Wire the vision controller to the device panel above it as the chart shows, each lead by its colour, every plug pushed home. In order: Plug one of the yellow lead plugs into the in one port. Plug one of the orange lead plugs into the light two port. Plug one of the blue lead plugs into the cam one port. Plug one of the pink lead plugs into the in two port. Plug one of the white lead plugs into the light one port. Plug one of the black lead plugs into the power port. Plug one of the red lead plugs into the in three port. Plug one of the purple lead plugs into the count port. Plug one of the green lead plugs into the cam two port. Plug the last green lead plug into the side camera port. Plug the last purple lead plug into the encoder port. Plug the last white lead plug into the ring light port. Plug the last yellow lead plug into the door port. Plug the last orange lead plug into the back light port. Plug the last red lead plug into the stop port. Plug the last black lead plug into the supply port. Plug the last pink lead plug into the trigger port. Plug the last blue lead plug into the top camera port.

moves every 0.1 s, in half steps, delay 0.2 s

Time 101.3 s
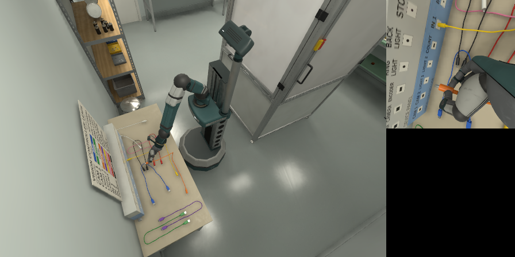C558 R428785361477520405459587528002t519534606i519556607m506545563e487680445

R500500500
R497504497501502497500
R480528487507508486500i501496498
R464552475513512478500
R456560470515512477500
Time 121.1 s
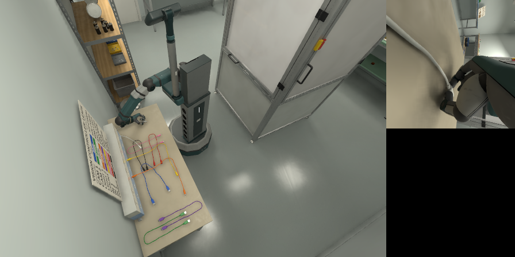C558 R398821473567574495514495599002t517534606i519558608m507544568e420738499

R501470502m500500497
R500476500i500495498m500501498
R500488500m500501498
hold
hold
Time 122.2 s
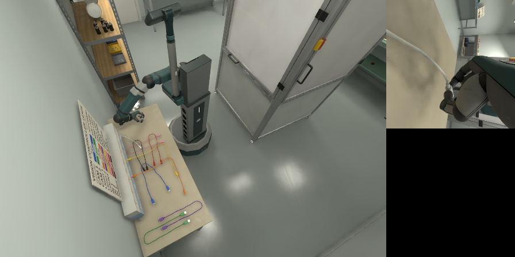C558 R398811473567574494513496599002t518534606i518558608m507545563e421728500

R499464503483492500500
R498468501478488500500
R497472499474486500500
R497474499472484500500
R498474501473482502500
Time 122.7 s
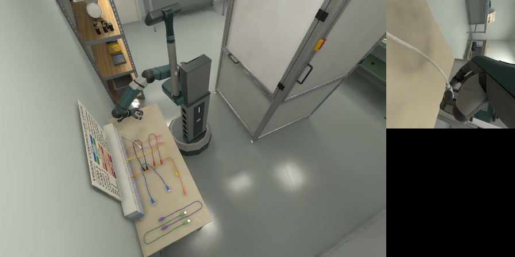C558 R397802473568572488506511599002t518534606i518558608m507545563e423716503

R498476501471480503500
R498476501471480503500
R497476499474480504500
R497476499474478504500
R497476499474478504500
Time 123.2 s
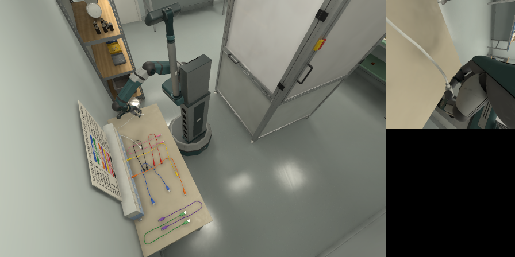C558 R396795472569569481488537592002t518534606i518558608m507545563e427703508

R497474499476478505500
R499474498476476505500
R499476498477476507500
R497476499477476507500
R497476499478474509500
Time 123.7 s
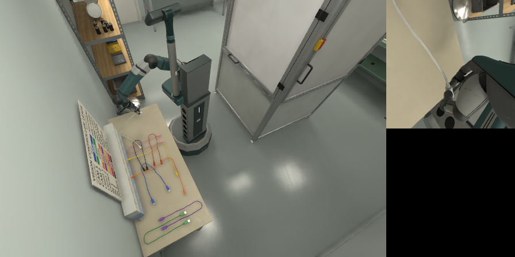C558 R396789472571568481468556577002t518534606i518558608m507545563e432693513

R497476499478474509500
R499474498478474511500
R499474498480472510500t499504499i501495497
R499474498482472509500
R497474499483472511500
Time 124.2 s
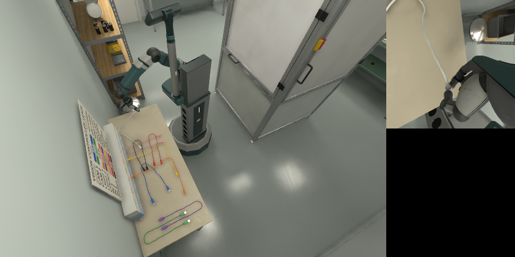C558 R395782472570570484447566553002t518534606i518558608m507545563e438684518

R497474499482472514500
R499476498484472513500
R499476498486470512500
R499474498486470514500
R499474498484470515500
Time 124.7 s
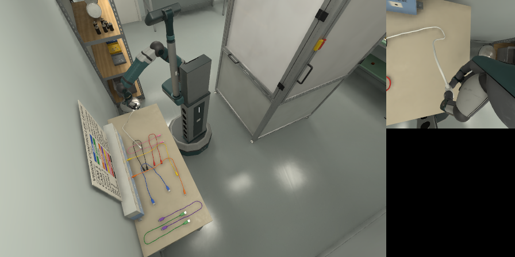C558 R394776471565575490429565526002t517534607i518558608m507545563e444677523

R499474498487470516500
R499474498487470516500
R499474498489472515500
R499472498490470517500
R499470498490470519500
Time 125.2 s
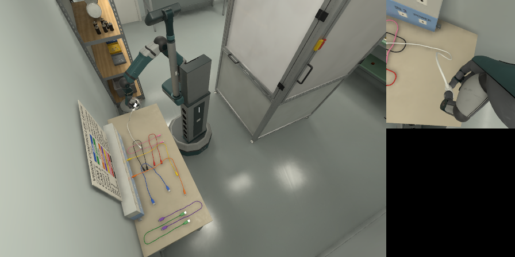C558 R394769471556583498417556496002t517534607i518558608m507545563e451672529

R501470497490470519500
R501470497492470518500
R501468497493470520500
R501466497493472520500
R502466499493472520500
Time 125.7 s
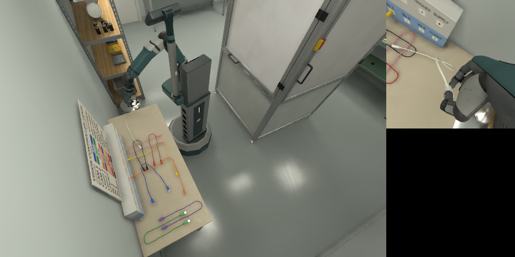C558 R393762471541591504414540468002t517534607i518558608m507545563e458667534

R502468499496472521500
R501468497496472521500
R501468497496472523500
R501468497497472525500
R502468499497472525500
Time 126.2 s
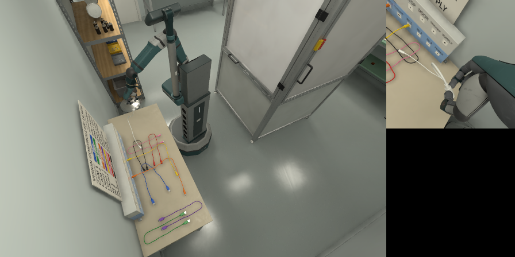C558 R392753470520598507420521444002t517534607i518558608m507545563e466664540

R502468499499472524500
R502468499499474524500
R501468497500474526500
R502470499500474526500
R502470499500476528500t501505497
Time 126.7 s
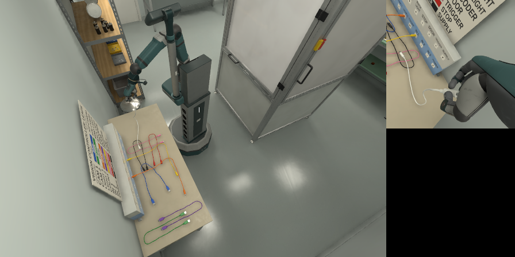C558 R391745470495600508434502425002t517534607i519557607m507545563e473662546

R502470499500476528500
R502470499500478528500
R504470499501478530500
R502470499503478529500
R502470499503480529500
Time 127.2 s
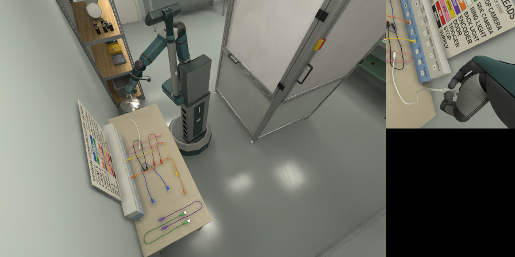C558 R391736470468595504454488412002t517534607i519557607m507545563e480661552

R499468498504480531500
R499466496504480531500
R496466495504482531500
R493464494504484531500
R493460494504484533500
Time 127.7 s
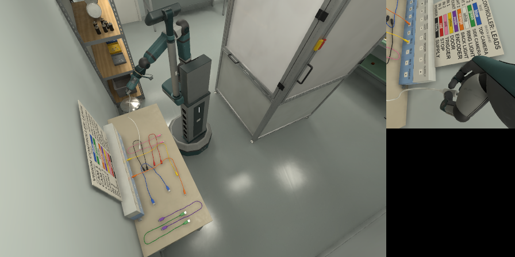C558 R390727469442581498476481405002t517534607i519557607m507545563e485661557

R493458492504486533500
R490456491504486533500
R488458492505488535500
R488458492505488535500
R490458491507490534500t501505497i501496498
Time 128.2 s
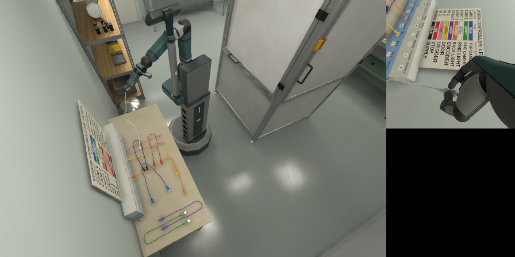C558 R386715467421561492495481402002t517534607i519557607m507545563e487661559

R490456491507490534500
R488458492505492535500
R488458492505494535500
R487458490505494535500
R488456492505496535500
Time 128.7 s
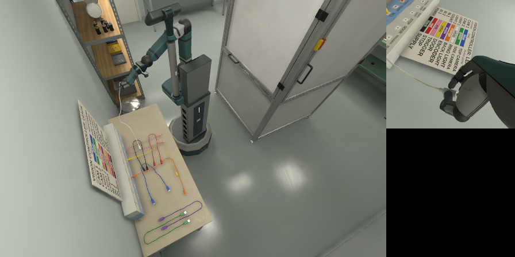C558 R383703464407533487509487401002t518534607i519557608m507545563e487661560

R489456494506498532500
R494472496504498520500
R497490499501500508500
hold
hold
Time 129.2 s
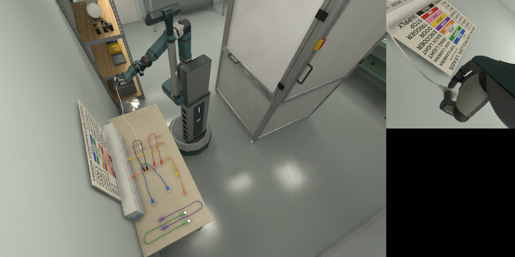C558 R380693462402510485514495401002t518534607i519557608m507545563e487661559

hold
hold
R500472500501500514500
R498442501505500528500
R500426504506500532500
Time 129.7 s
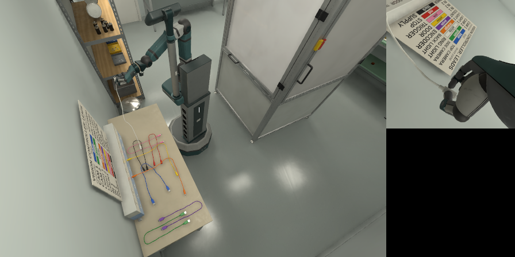C558 R380692462401509485514495401002t518534607i519557608m507545563e487661559

R503420507506502530500
R504412511506502530500
R507410512506504530500
R506418515503504529500t500506497
R504428516500504526500t500507496i500495498
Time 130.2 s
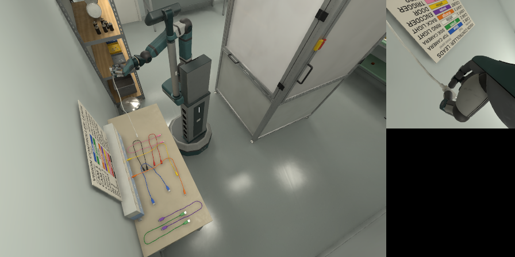C558 R381670464403481486513504401002t518534607i519557608m507545563e490661562

R503444518497506525500t500505497i500497499
R501456519494506522500
R500474522492506518500i501496498
R498486522490506517500
R496496523487504516500
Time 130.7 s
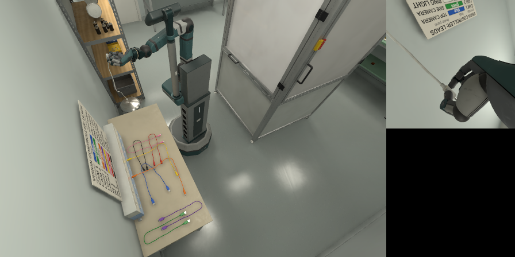C558 R382653469409460491508505400002t518534606i518558608m507545563e492661564

R494500524486504514500
R495502526486506514500
R495502526487506516500
R495504526487506516500
R495502526487506516500
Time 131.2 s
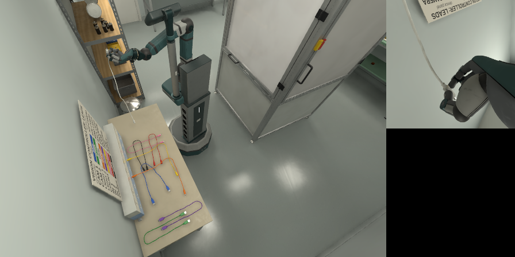C558 R381652475415447500503494400002t518534606i519558608m507545563e491661562

R494502524488504513500
R496502523488504513500
R496502521490504513500
R497500519492504512500
R497500514493504509500
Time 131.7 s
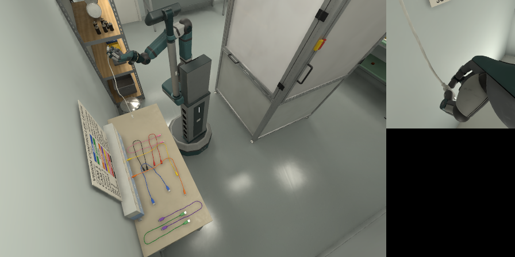C558 R380652482423437510501483401002t518534606i519558608m507545563e488661559

R497500510496502506500
R499500507497502503500
hold
hold
hold
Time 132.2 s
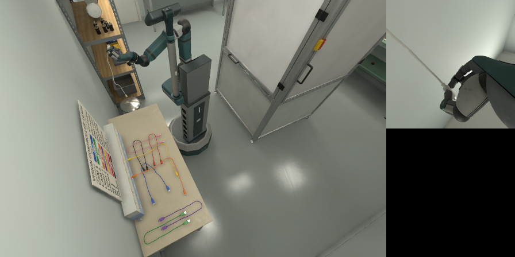C558 R380652485427433515500478402002t518534606i519558608m507545563e486661558

hold
hold
B497500499
B489500497
B480500494
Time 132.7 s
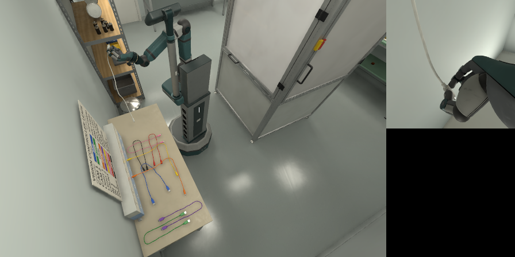C558 R380652485427433515500478402002t518534606i519558608m507545563e486661557

B471500492
B462500489
B454501487
B448501485
B442501484
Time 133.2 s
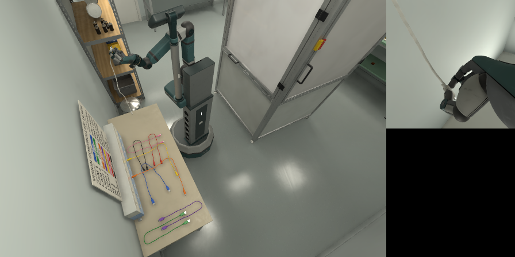C558 R387652477428433517497478402002t518534606i519558608m507545563e497661544

B437501483
Rt501504499i501495497 B433501481
B431501481
R498500501 B429501480
B429501480
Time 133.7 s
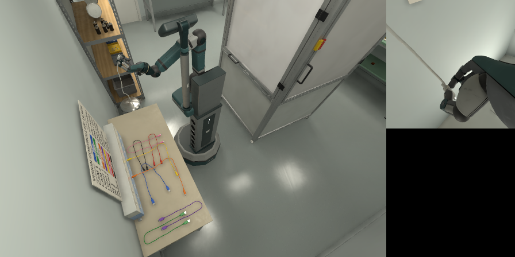C558 R404652457429433522491478403002t518534606i519557608m507545563e518661517

B431501480
B433501481
B437501482
R502500499 B442501483
B448501485
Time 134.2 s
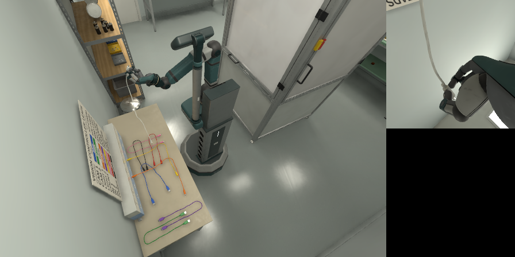C558 R420652434431433527483478404002t519534607i519557608m507545563e538661486

B455501488
B462501490
B470501492
B479500495
B488500499
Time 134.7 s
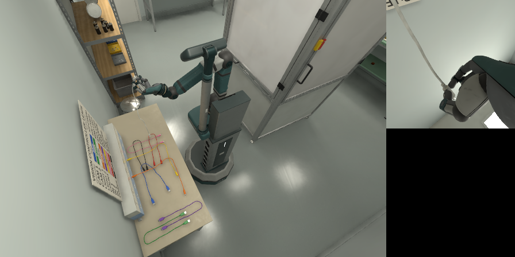C558 R430652419432433530478478405002t519534607i519557608m507545563e550661466

B496500502
B500500512
B501500527
B501500542
R500500496 B500500554
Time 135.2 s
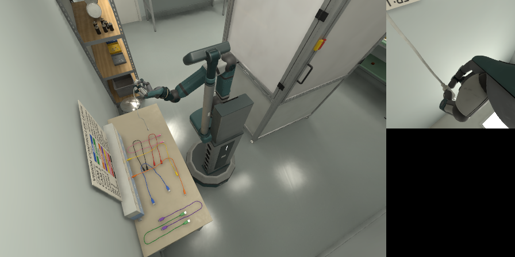C558 R432652413431433529480478404002t519534607i519557608m507545563e551661463

B500500563
R501498497 B500500570
B500500574
B500500573
B500500569
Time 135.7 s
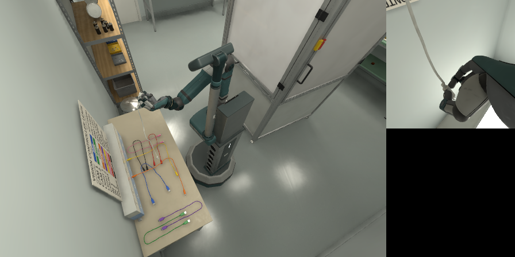C558 R443652386427433513502479402002t519534607i519557608m507545563e547661462

B500500561
B500500551
R501500502 B500500538
B500500524
hold
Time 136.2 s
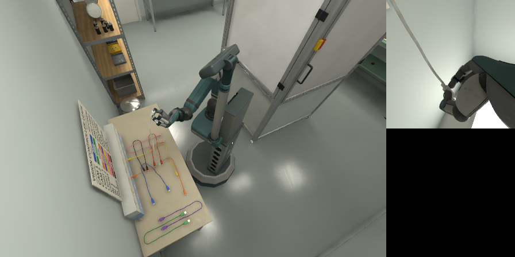C558 R461652363426433496524479405002t519534607i519557608m507545563e545661460

R499500503
hold
hold
hold
hold
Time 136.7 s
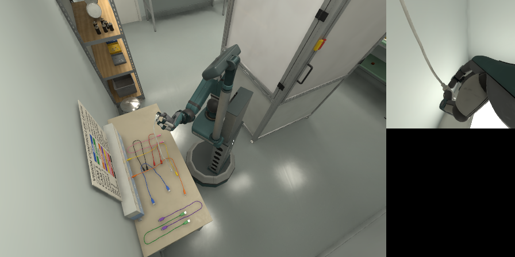C558 R463652360426433494527478406002t519534607i519557608m507545563e544661460

Rt499505497i500496498
hold
hold
hold
hold
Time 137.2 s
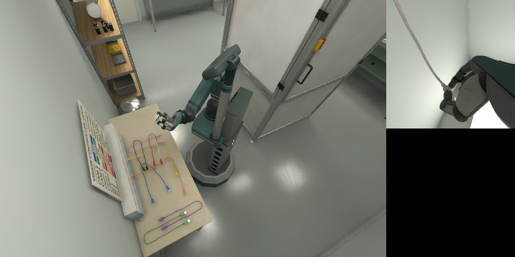C558 R463652360426433494527478406002t518534607i518557608m507545563e544661460

hold
hold
hold
hold
hold
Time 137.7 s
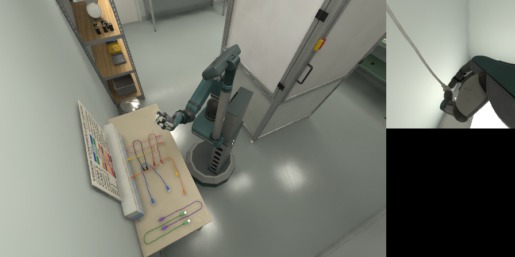C558 R463652360426433494527478406002t517534607i518557608m507545563e544661460

hold
hold
hold
hold
hold
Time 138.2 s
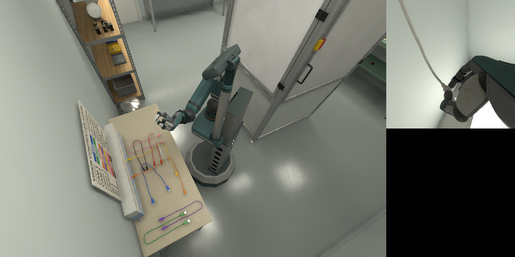C558 R463652360426433494527478406002t517534607i518557608m507545563e544661460

hold
hold
hold
hold
hold
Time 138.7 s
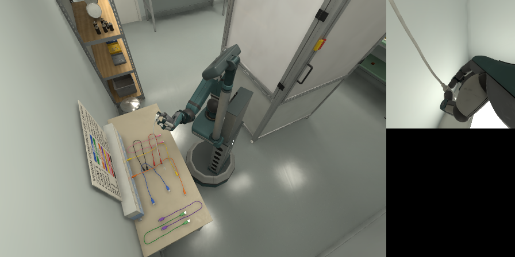C558 R463652360426433494527478406002t517534607i518557608m507545563e544661460

hold
hold
hold
hold
hold
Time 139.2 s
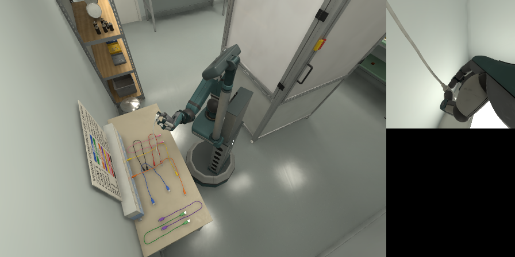C558 R463652360426433494527478406002t517534607i518557608m507545563e544661460

hold
hold
hold
hold
hold
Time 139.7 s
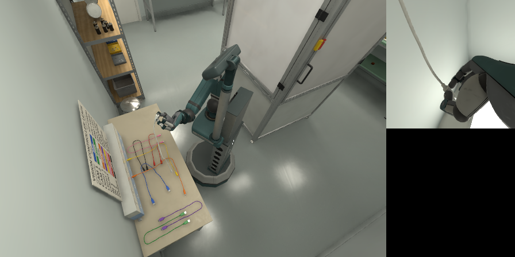C558 R463652360426433494527478406002t517534607i518557608m507545563e544661460

hold
hold
hold
hold
hold
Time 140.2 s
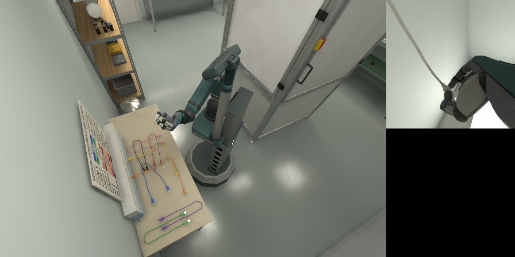C558 R463652360426433494527478406002t517534607i518557608m507545563e544661460

hold
hold
hold
hold
hold
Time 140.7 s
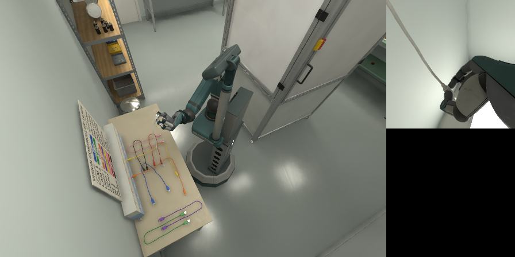C558 R463652360426433494527478406002t517534607i518557608m507545563e544661460

R492500507498502501500
R485502517496506501500
R477504524497508503500
R471504529495510504500
R463506536493512505500
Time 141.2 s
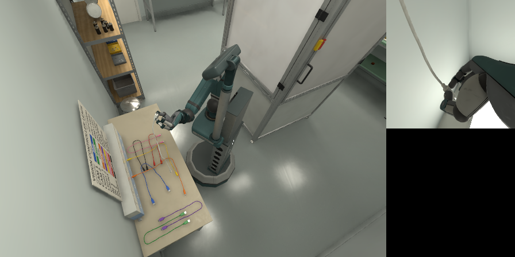C558 R461652363426432497525477406002t517534606i518557608m507545563e544661460

R457508543491514506500
R453508549492516507500
R452506552492516507500t501505497
R452506552492516507500t501506497i501495497
R455508555492516507500t501507496i501494496
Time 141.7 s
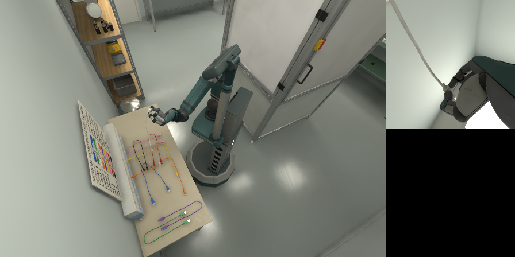C558 R451654373431429510515473405002t517534606i518557608m507545563e541661456

R456508556492516507500t501508496i501493496
R456508558492516507500t501509495i501492495
R458510558494516507500t501511495i502491495
R463512553494516507500
R469518547494514507500t501509495i501492496
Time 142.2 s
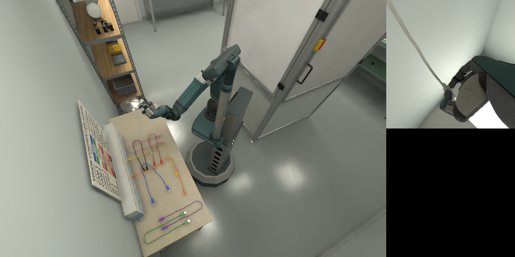C558 R440656388438425524503467406002t518534606i518557608m507545563e536661452

R473526541496510506500t501508496i501493496
R480534530497508503500t501504498i501496498m500501499
R485538521497506503500
R491540514
R495540509
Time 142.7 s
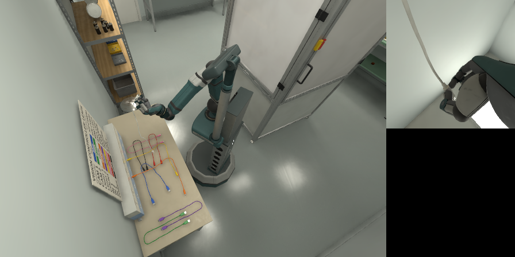C558 R433662398444423532495464407002t518534607i519557608m507545562e528662448

R500532504
R501524502
R500516500
R500510500
R500504500
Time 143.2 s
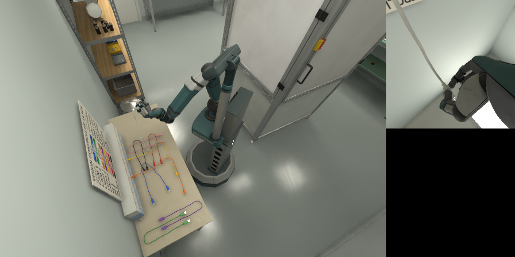C558 R432671399445423533495463407003t519534607i519557608m507546562e524663446

hold
R500500500
R500502500
hold
R501502502
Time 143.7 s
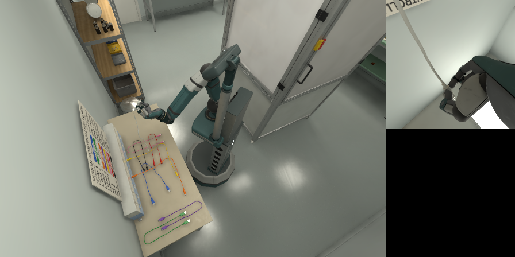C558 R432672399445423533495463407003t519534607i519557608m507546562e523664445

R501502502
R500502500
R500502500
hold
R501502502
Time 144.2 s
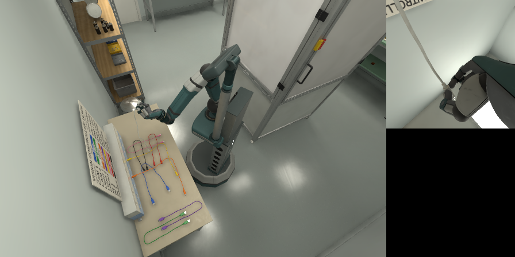C558 R432673399445423533495463407003t519534607i519557608m507546562e523664445

hold
R500502500
R499504498
R500506494
R499510487500498500500
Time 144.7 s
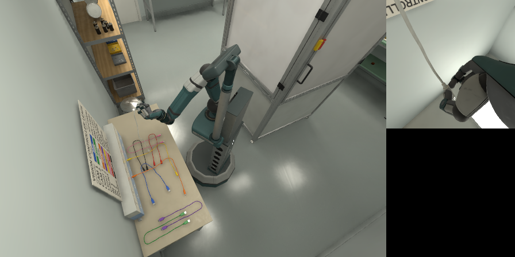C558 R432673399445423533495463407003t519534607i519557608m507546562e523664445

R497518475500496500500
R495526461501492497500
R496534448501490497500
R501540437501488497500
R504550429503486497500
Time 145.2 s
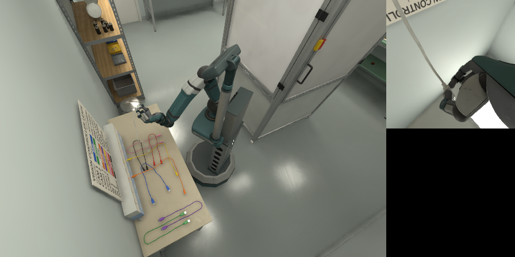C558 R431678392443424531498464407003t519534607i519557608m507546562e518666440

R510554423504486494500
R518556422506484493500
R525558421506484493500t499505497i500495497
R532558423507482491500
R535560426509482490500i501496498
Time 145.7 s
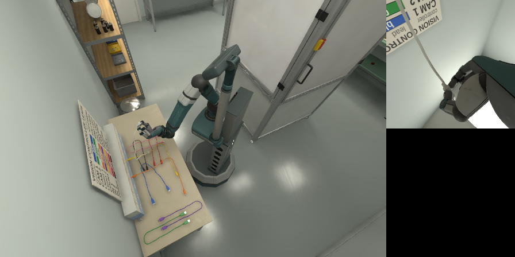C558 R433692373436426520509466406003t519534607i519557608m507546562e510672428

R541560430509484490500t500506497i501495497
R542562432511484489500t501505498i501496498
R544562433512482487500t501506497i501495497
R548562436512482487500t501507497i501494497
R551562439511482489500t500508496i501493496
